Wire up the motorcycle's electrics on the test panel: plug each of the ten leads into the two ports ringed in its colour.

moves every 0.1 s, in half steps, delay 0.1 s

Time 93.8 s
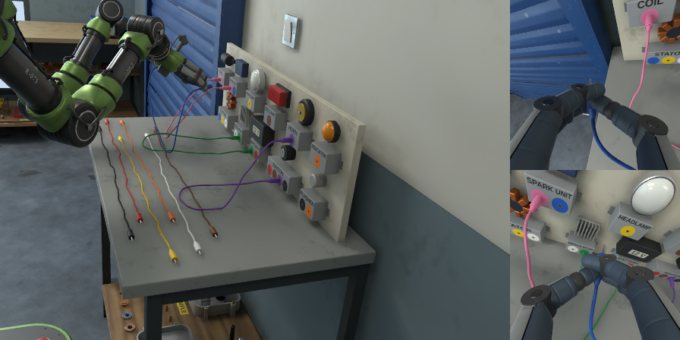C524 R471596618580557520549459423000t500498640i512495642m488513647e406599520 L436595671555557561546541421000t500503641i512502644m488487648e363616596

R554530612 L575500539
R568534568502498501500 L563506525
R564528534 L546506514t500488494i500509495m500519492
R545518516 L527504507t500490495i500508496m500517493
hold
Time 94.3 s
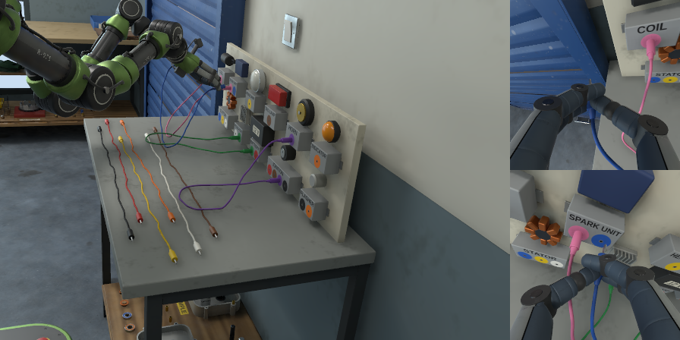C524 R481602638579557522550460423000t500498640i512495642m488513647e411582534 L449596678557557559544540419000t500503641i512502644m488487648e370611604

Rt500519488i500485490m500472486
Rt500515492i500489493m500477489
R501498496t500510496i500493496m500481492
Rt500507497i500496497m500484493
hold
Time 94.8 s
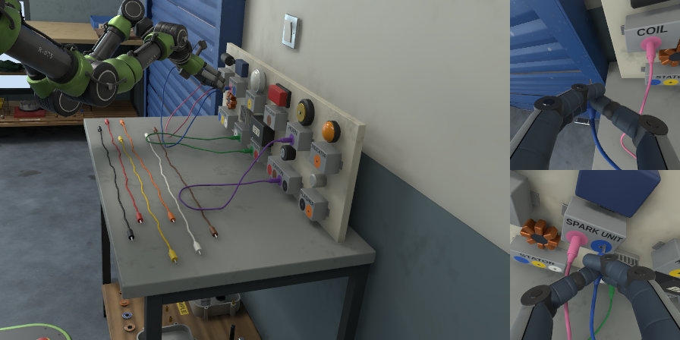C524 R483602639579557522550460423000t500497641i512496643m488513647e413580535 L450596678557557559544540419000t500503641i512502645m488486648e371611604

hold
R500498496
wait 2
R500500496496500509500
R499504497492500520500
R501502498489500528500
R503500499488502530500
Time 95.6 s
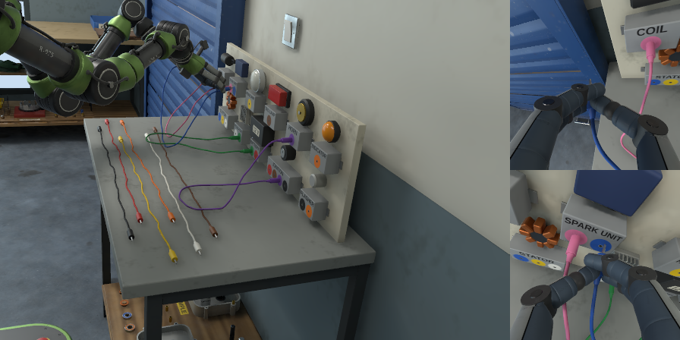C524 R483603639576562521552461424000t500497641i512497643m488514647e415576537 L450596678557557559544540419000t500503641i512502645m488486648e371611604

R503496499487502532500
R503492499488502530500
R503490499493500523500
R503492497
R503494497
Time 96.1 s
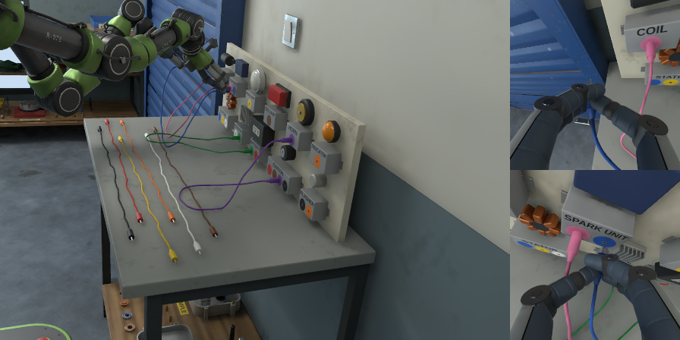C524 R484603639563577515558467426000t500497641i512497643m488514647e421563541 L450596678557557559544540419000t500503641i512502645m488486648e371611604

R505498498
R506498500
R506496500500500500500
hold
Ri500493496
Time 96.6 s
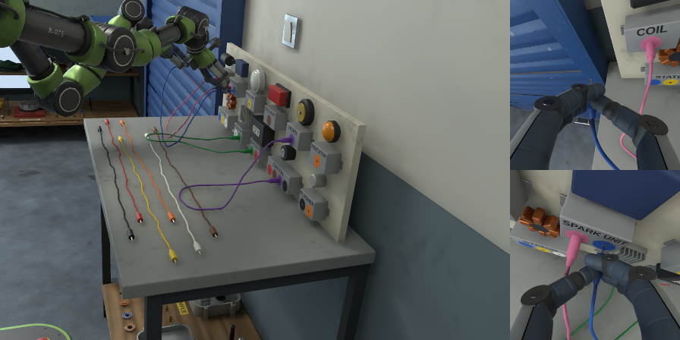C524 R485603640561578515559467426000t500497641i512497643m488513647e422560541 L450596678557557559544540419000t500503641i512502645m488486648e371611604

R501498496t500511495i500490495m500481492
Rt500515492i500487493m500479490
Rt500518489i500485491m500476488
Rt500521486i500483489m500473486
R503498497t500525482i500480486m500469483
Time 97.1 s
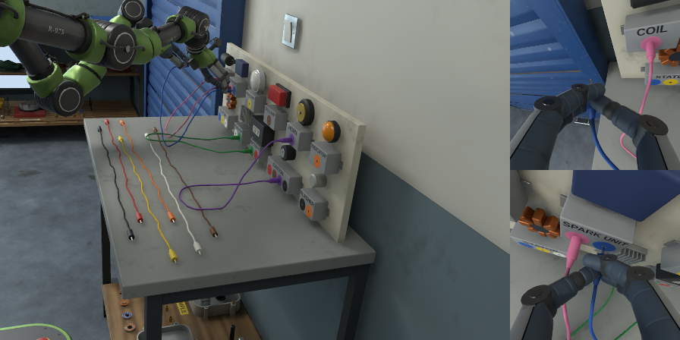C524 R485603640561578515559467426000t500497641i512496643m488513647e422559542 L450596678557557559544540419000t500503641i512502645m488486648e371611604

R508498497
R512496498
R516496498
R519498497
R519498497
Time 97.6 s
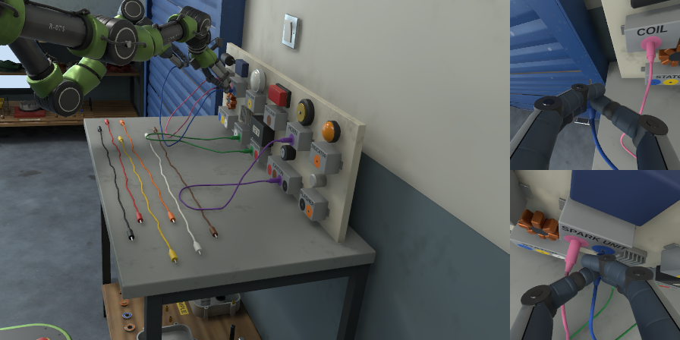C524 R486603641561578515559467426000t500497640i512494642m488513647e423557542 L450596678557557559544540420000t500503641i512502645m488486648e371611604

R520496497
R524496499
R522498498
Rm500471484
hold
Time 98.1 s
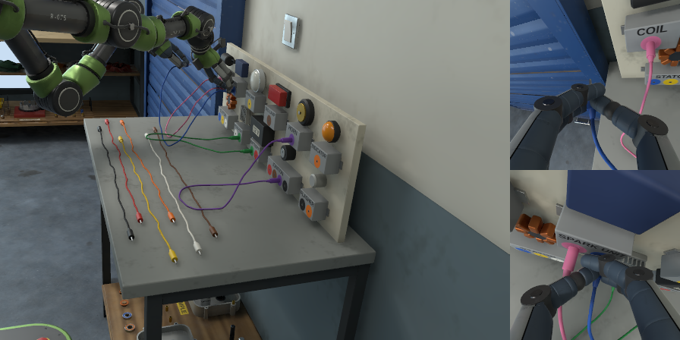C524 R488603641561578514559467426000t500497640i512494642m488512646e425548544 L449596678557557559544540420000t500503641i512502645m488486648e371611604

hold
hold
hold
R504498495
R496498494
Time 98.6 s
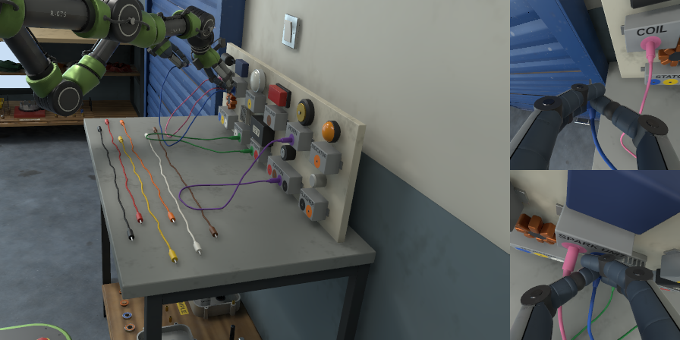C524 R488603641561578514559467426000t500497640i512494642m488512646e425546544 L449596678557557559544540420000t500503641i512502645m488486648e371611604

R492498493
hold
R498498495
R503496497
R506496496
